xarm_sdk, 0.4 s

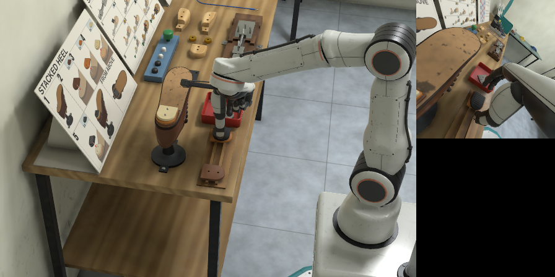R 478 -238 74, 1 1 -100, 0 -100 -1, 80, tips 21 16 176, 34 117 178, 9 117 177, -14 57 94, -30 55 84. Camera 302 1293 1329, 11 -75 -65, -99 -16 2
arm.set_servo_cartesian([478.1, -237.9, 74.3, -179.6, -0.7, 0.0])
arm.set_gripper_position(498)
arm.move_thumb(21.2, 15.9, 176.4)
arm.move_index(33.6, 117.0, 178.2)
arm.move_middle(8.5, 117.1, 177.4)
arm.move_ring(-13.7, 56.9, 93.6)
arm.move_little(-30.4, 55.5, 84.2)

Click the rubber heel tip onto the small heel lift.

arm.set_servo_cartesian([478.9, -237.8, 69.5, -179.7, -0.8, 0.0])
arm.set_gripper_position(464)
arm.move_thumb(21.2, 20.9, 176.4)
arm.move_index(33.6, 112.0, 178.2)
arm.move_middle(8.5, 113.1, 177.4)
arm.move_ring(-13.7, 57.5, 93.4)
arm.move_little(-30.1, 55.5, 84.3)
